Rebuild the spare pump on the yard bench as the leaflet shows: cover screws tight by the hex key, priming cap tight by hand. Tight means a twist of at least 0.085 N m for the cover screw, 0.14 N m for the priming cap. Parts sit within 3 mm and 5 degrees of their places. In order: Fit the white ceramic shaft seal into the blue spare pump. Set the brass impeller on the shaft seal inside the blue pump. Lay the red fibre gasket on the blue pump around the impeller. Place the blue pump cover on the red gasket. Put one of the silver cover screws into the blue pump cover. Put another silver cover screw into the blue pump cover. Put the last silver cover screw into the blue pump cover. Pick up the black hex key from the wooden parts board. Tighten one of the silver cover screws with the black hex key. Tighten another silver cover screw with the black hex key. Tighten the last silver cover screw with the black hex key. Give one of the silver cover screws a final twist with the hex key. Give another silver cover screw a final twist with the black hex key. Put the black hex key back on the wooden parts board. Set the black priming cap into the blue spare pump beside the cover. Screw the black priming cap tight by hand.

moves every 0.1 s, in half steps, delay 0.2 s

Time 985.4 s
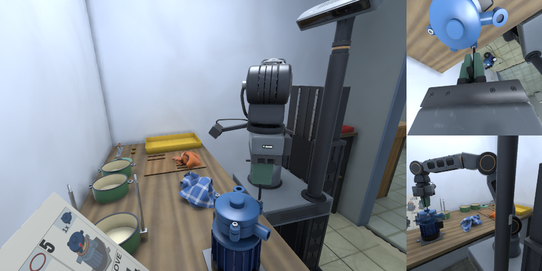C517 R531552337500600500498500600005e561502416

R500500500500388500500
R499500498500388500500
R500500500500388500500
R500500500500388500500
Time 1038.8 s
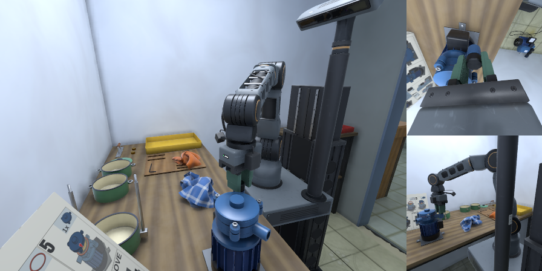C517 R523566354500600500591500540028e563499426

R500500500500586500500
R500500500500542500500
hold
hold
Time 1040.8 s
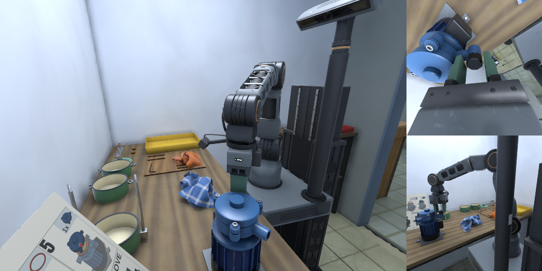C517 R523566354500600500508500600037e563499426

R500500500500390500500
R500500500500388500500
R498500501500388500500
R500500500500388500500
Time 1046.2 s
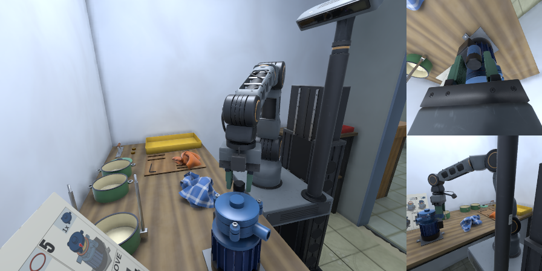C517 R523566354500600500596500471037e563499426

R500500500500400500500
R500500500500396500500
R500500500500396500500
R500500500500396500500
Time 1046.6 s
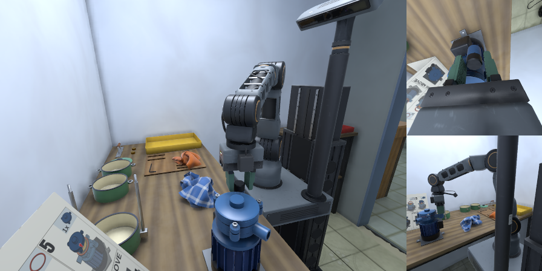C517 R523567354500600500595500530037e563499426

R500498500502396499500
R501498502502396499500
R501500502500398500500
R500500500499396498500
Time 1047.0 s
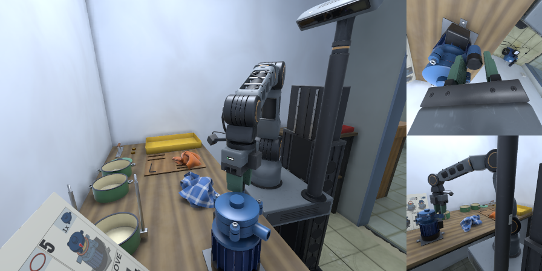C517 R523566354500600500547500588037e563499426

R500500500499396498500
R498500501500396500500
R499500503500396500500
R500500500500398500500
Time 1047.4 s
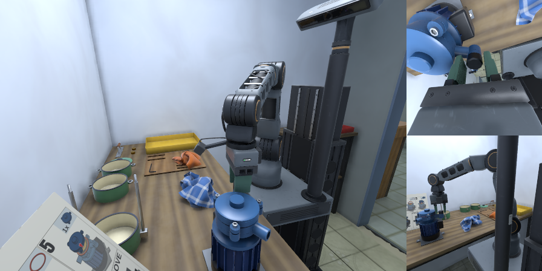C517 R523566354500600500472500596037e563499426

R500500500500396500500
R500500500500396500500
R500500500500396500500
R500500500500396500500
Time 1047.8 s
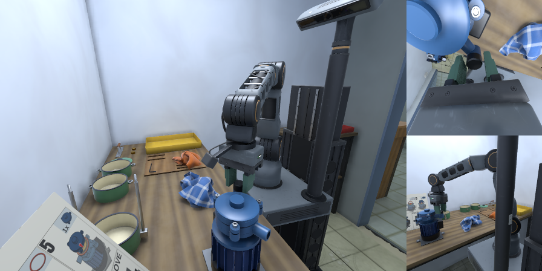C517 R523566354500600500413500549037e563499426

R498500501500396500500
R498500501502396499500
R500500500502396499500
R500500500500404500500
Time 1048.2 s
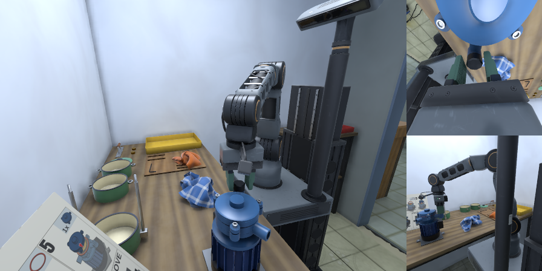C517 R523566354500600500403500474037e563499426

R500500500500440500500
R500500500500478500500
hold
R500500500500500500463
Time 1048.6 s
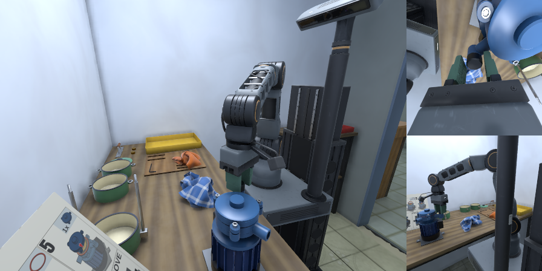C517 R523567354500600500432500427037e563499426

hold
hold
hold
hold
hold
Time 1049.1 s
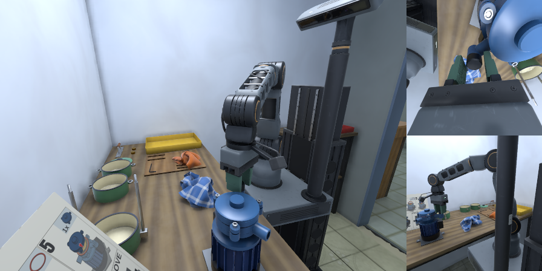C517 R523567354500600500432500426035e563499426

R500498500500508500500
R500498500500544500500
R500500500498582501500
R500500500498600501500
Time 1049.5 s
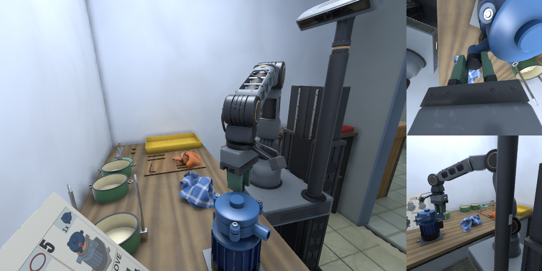C517 R523567354500600501428500431029e563499426

R500500500500602500500
R500500500500604500500
R500500500501604502500
R500500500501604502500
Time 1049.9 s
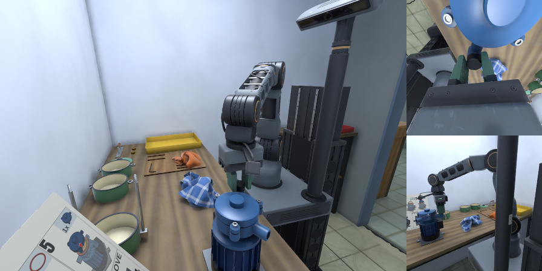C517 R523567354500600500400500497029e563499426

R500500500501604502500
R500500500501604502500
R500500500501604502500
R500500500501604502500
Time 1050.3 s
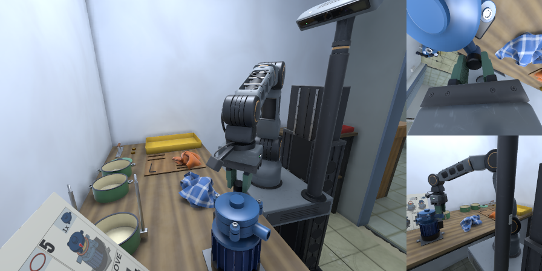C517 R523567354500600500433500574029e563499426

R500500500501604502500
R500498500501604502500
R500498500501604502500
R500500500503604501500
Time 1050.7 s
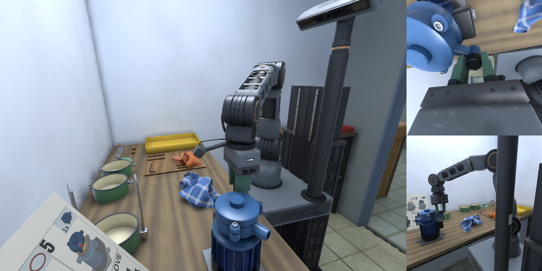C517 R523567354500600499495501600029e563499426

R500500500503604501500
R500500500500604500500
R500500500500604500500
R500500500500604500500
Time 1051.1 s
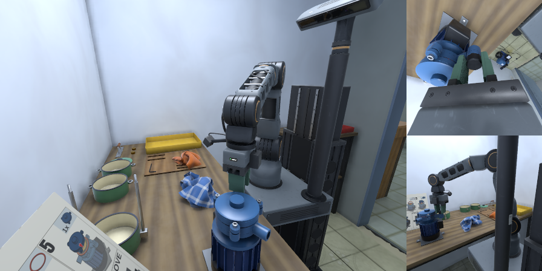C517 R523567354500600500566500575029e563499426

R500500500500604500500
R500500500500604500500
R500500500500598500500
R500500500500562500500
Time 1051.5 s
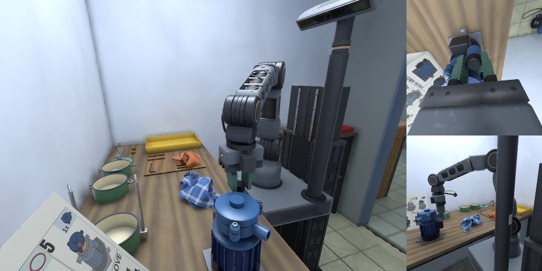C517 R523567354500600500600500508029e563499426

R500500500500524500500
hold
hold
R500498500500502500517
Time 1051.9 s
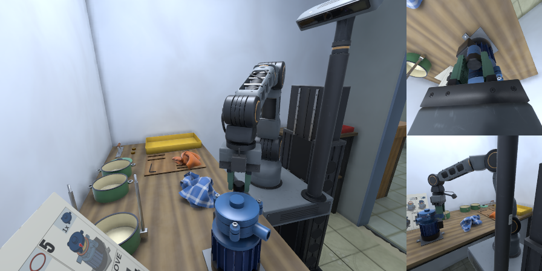C517 R523567354500600500596500472029e563499426

hold
hold
hold
hold
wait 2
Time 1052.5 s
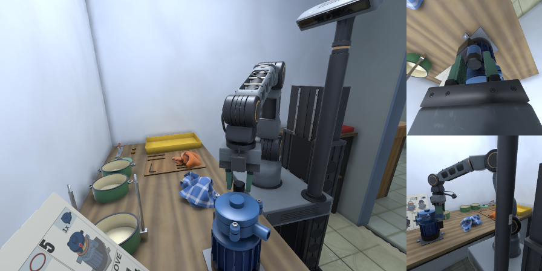C517 R523567354500600500596500471045e563499426

hold
R501496502
R501476502
R500450504500500500540
R504438511500500500540
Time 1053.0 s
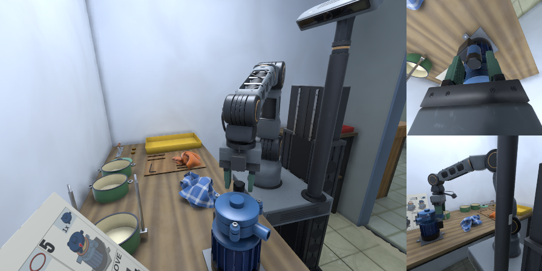C517 R523564354500600500596500471046e563498426

R509436515500500500540
R512432521500500500540
R513436525502500499536
R509460518
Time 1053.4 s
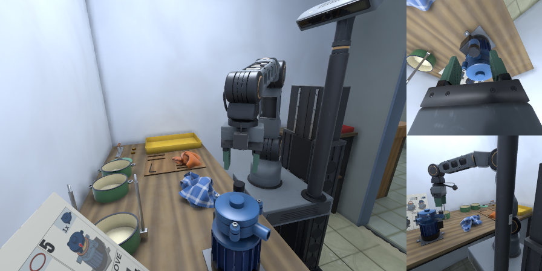C517 R525550357500600500596500471067e565497431

hold
hold
hold
hold
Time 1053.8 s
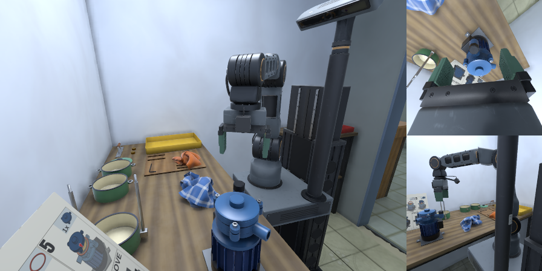C517 R526545359500600500596500471094e566497433

R500500500
hold
hold
hold
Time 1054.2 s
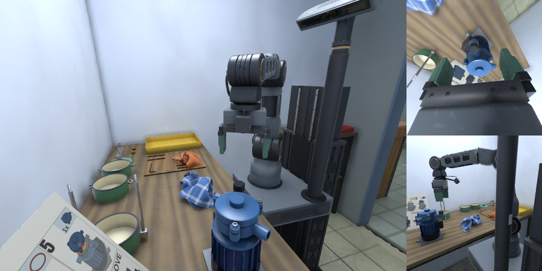C517 R526545359500600500596500471094e566497433

hold
hold
hold
hold
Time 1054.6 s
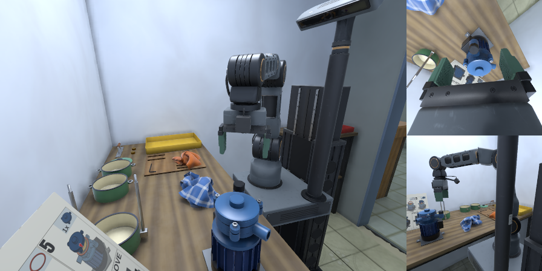C517 R526545359500600500596500471094e566497433

done
